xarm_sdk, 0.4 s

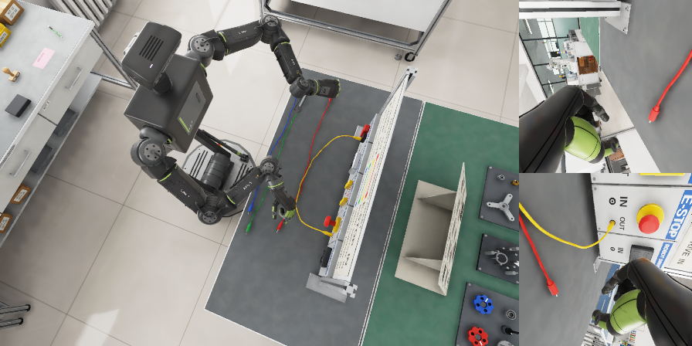R 533 -238 113, -5 -79 -61, 100 -5 -1, 15, tips 15 26 124, 15 68 126, 6 43 74, -10 40 66, -21 39 59. L 547 396 105, 5 78 -62, -100 7 1, 15, tips 15 -26 124, 15 -68 125, 7 -43 74, -10 -40 66, -21 -39 60. Base. Camera 605 -412 1290, -17 26 -95, 93 36 -7
right.set_servo_cartesian([533.3, -238.2, 112.6, -179.1, 52.3, 87.6])
right.set_gripper_position(129)
right.move_thumb(15.0, 25.9, 124.1)
right.move_index(15.1, 68.1, 125.7)
right.move_middle(6.0, 42.9, 73.9)
right.move_ring(-9.9, 39.8, 65.8)
right.move_little(-21.4, 39.4, 59.3)
left.set_servo_cartesian([546.7, 395.7, 105.4, 178.7, 51.5, -95.1])
left.set_gripper_position(132)
left.move_thumb(14.6, -25.7, 124.1)
left.move_index(14.9, -68.2, 125.3)
left.move_middle(6.7, -43.0, 73.5)
left.move_ring(-9.8, -40.1, 66.0)
left.move_little(-21.0, -38.8, 59.7)
base.move(0.0, 0.0, 0.0)

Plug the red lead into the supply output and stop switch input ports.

right.set_servo_cartesian([536.4, -239.0, 111.3, -182.7, 50.2, 80.5])
right.set_gripper_position(128)
right.move_thumb(14.6, 25.0, 124.6)
right.move_index(15.1, 68.1, 126.0)
right.move_middle(5.7, 43.3, 73.6)
right.move_ring(-10.0, 39.8, 65.8)
right.move_little(-21.3, 39.7, 59.0)
left.set_servo_cartesian([549.4, 397.2, 103.5, 181.1, 49.9, -88.9])
left.set_gripper_position(130)
left.move_thumb(14.4, -25.7, 123.9)
left.move_index(14.7, -67.8, 125.2)
left.move_middle(6.6, -43.2, 73.4)
left.move_ring(-9.8, -40.2, 66.2)
left.move_little(-20.7, -38.9, 59.7)
base.move(0.2, 0.1, 0.0)
